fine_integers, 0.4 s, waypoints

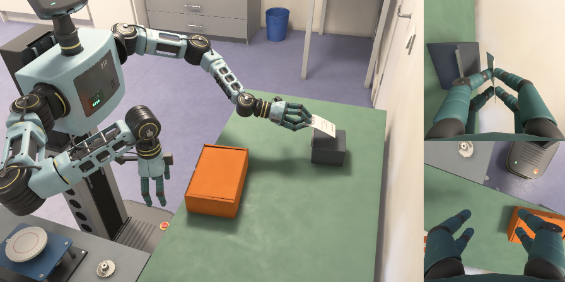R 442 -251 1031, 0 0 -100, -35 94 0, 76, tips 18 -46 131, 19 46 131, -19 46 131, -19 -46 131. L 748 257 951, 98 12 -17, 17 2 98, 0, tips 19 5 131, 19 -6 131, -19 -4 131, -19 7 130. Base. Camera 868 -804 1770, -32 69 -65, 93 37 -7
44230,-25115,103123,5506,-30919,17,7596,1828,-4606,13088,1857,4610,13105,-1857,4606,13098,-1857,-4579,13100,74821,25737,95105,12656,14357,12029,0,1877,458,13081,1857,-604,13076,-1857,-425,13074,-1857,656,13042,0,0,0

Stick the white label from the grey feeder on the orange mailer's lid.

46089,-21206,103059,5234,-30958,5,5253,1828,-3406,13087,1857,3410,13105,-1857,3406,13098,-1857,-3379,13100,70361,21707,95143,12656,14356,12028,0,1874,-1050,12293,1857,1660,11717,-1857,1867,11648,-1857,-1439,11834,0,-1,2
